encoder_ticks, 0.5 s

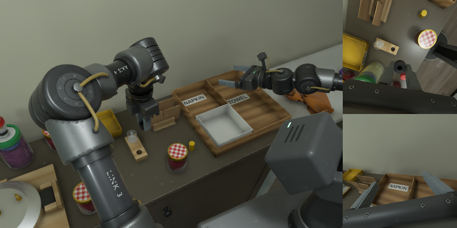R joints 100 61 -107 113 -12 -21 -81, 664 -269 191, 83 44 -34, 47 -88 0, 110. L joints 129 14 -119 94 -69 37 -89, 534 138 211, 0 -1 -100, -97 -25 0, 27. Torso joints 737. Base. Camera -11 300 855, 62 -29 -73, -40 -92 3
3182,2740,829,3331,1912,1805,1130,110,3518,2208,699,3117,1259,2465,1039,27,737,0,0,2048

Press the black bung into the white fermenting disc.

3182,2739,829,3331,1912,1805,1130,110,3499,2299,611,2997,1202,2463,1057,17,737,0,0,2048
